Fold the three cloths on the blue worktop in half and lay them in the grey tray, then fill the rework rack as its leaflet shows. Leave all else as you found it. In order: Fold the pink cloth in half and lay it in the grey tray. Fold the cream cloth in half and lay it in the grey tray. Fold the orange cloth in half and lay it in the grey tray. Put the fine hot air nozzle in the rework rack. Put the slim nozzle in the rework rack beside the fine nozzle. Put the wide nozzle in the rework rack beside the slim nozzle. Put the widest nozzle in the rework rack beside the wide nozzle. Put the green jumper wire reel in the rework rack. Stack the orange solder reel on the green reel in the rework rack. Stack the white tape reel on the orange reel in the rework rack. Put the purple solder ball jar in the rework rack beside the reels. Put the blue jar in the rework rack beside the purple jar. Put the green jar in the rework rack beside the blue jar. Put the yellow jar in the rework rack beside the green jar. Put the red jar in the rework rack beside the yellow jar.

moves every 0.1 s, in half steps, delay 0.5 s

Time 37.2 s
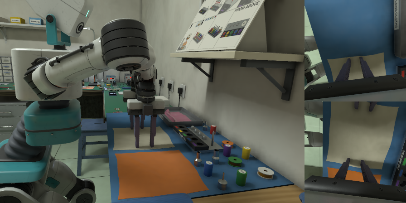C512 R496581422500600500598500522043e487495350 L485581470500600500598500522036e453507538

hold
hold
hold
hold
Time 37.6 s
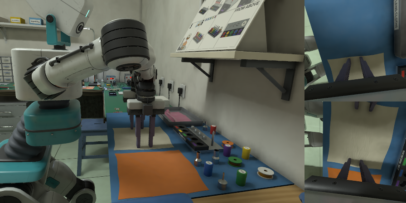C512 R495581422500600500598500522028e487495350 L485581470500600500598500522036e453507538

R500502500500500500493 L500502502500500500493
hold
hold
R500502500500500500504
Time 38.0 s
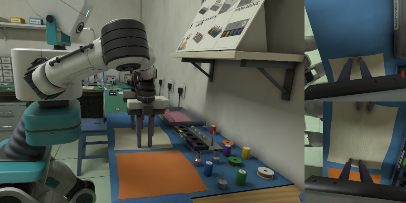C512 R495581422500600500598500522028e487495350 L485581470500600500598500522028e453507538

hold
hold
R500502500500500500504
hold
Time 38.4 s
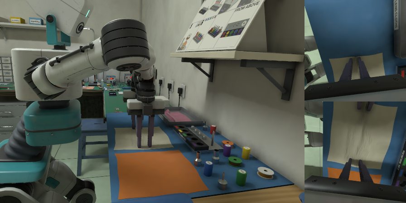C512 R495581422500600500598500522028e487495350 L485581470500600500598500522021e453507538

R502502500500500500492 L500504500500500500492
hold
hold
hold
hold
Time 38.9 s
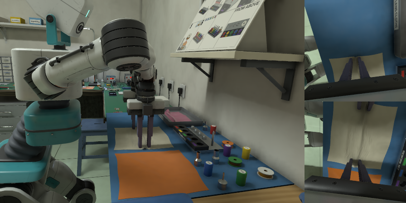C512 R495581422500600500598500522022e487495350 L485581470500600500598500522021e453507538

hold
R500502500500500500494 L502504502500502500495
hold
hold
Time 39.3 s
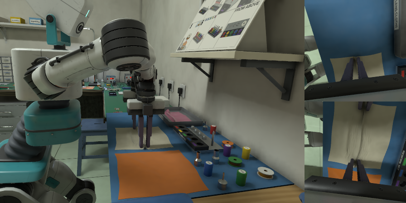C512 R495581422500600500598500522014e487495350 L485581470500600500598500522014e453507538

hold
hold
hold
R500502500500500500495 L500504502502498500495
hold
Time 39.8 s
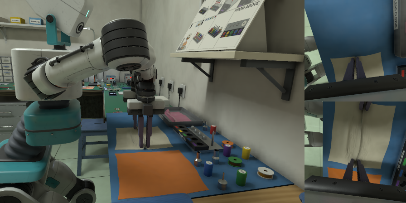C512 R495581422500600500598500522014e487495350 L485581470500600500598500521007e453507538

hold
hold
hold
hold
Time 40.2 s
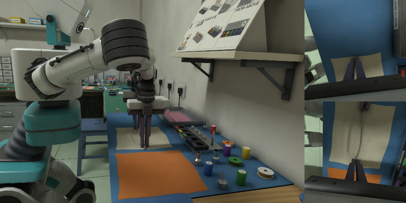C512 R496581422500600500598500522002e487495350 L485581470500600500598500522007e453507538

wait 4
R500484500 L498486500
R500466500 L498466500
R500458500 L500456500
R500458500 L500456500
R500456500 L502458500
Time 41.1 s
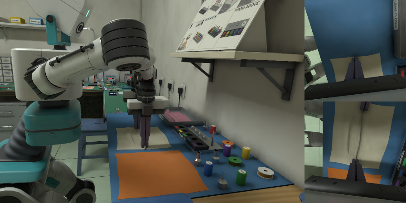C512 R496581422500600500598500522002e487495350 L485581470501600500598499522002e453507537

R500456498 L500456500
R500458500e490482499 L500456500
R502456500e490480499 L500456500e492472497
R504454502501500494500e488480497 L504454502501500492500
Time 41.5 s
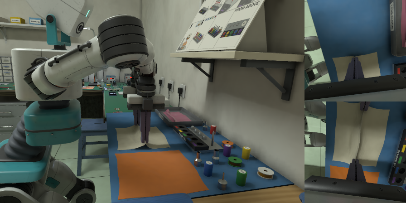C512 R495574422500600500598500522002e485493349 L485574470500600500598500522002e452503537

R506452505503500486500 L506452505503500486500
R509450507504498482500 L507450509504500482500
R513450509504498482500 L509450509506498483500
R513456513504498482500 L511456513506498483500
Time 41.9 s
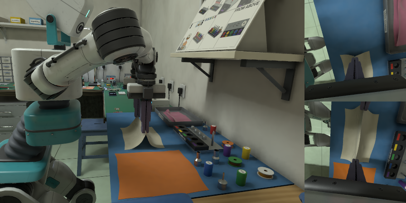C512 R495564422500600500598500522002e483489348 L485564470500600500598500522002e451498537

R512464515504498482500 L510462515504498482500
R515472526504500478500 L511472527504500478500
R516480540507500475500 L512480539507500475500
R514482558507500473500e502462540 L514484556507500475500
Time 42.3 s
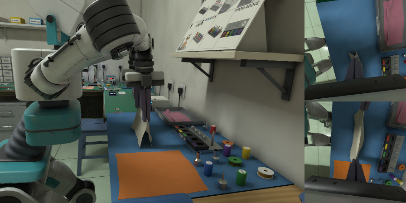C512 R497553423511599503597489522002e480485347 L486554471511599502597489522002e448491538

R512484572507500473500e506452561 L514484572507500475500e454492557
R513488586507500473500e512454578 L513488588507500475500e445500566
R511492588507500475500e513460584 L513492588507500477500e443510566
R508496555e506476555 L508496555506500485500
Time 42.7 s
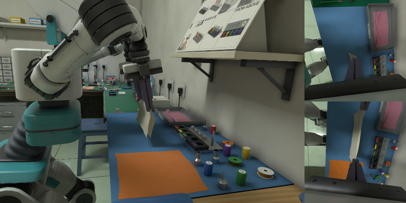C512 R500546428526596506594474522002e479481350 L489546476526596506594473522002e443486543

R502498518502498496500 L502498518503498494500
hold
hold
hold
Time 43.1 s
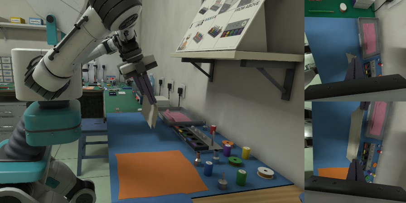C512 R503543445545589510586454521002e481471367 L492543492545589510587454520002e432487557

hold
hold
hold
hold
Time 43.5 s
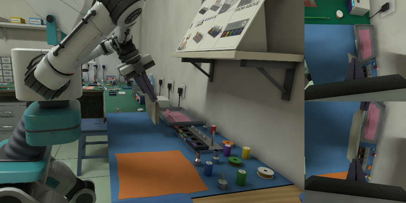C512 R504542449548587512584450520002e481470368 L493543497549587512584450520002e431487558

hold
hold
hold
hold
